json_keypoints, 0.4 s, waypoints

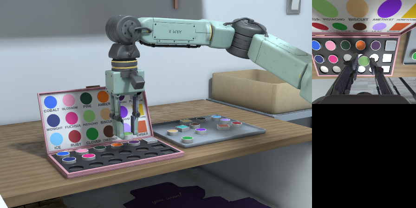R 604 339 68, 0 -1 -100, -3 -100 1, 30. Base. Camera -332 812 345, 84 -50 -20, -52 -86 -1
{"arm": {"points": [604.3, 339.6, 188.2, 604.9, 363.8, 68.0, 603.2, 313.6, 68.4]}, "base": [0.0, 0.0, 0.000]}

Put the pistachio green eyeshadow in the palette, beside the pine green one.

{"arm": {"points": [594.4, 396.7, 171.3, 595.4, 420.4, 51.3, 593.8, 372.9, 51.3]}, "base": [-0.2, -0.2, 0.000]}
